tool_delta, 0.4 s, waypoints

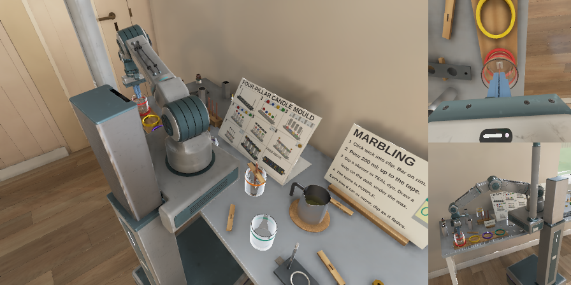R -426 667 1182, 1 100 0, -82 1 -58, 1. Base. Camera 784, -2 65 76, 100 2 0

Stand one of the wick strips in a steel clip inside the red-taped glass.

R500500504500500500515 B500500500
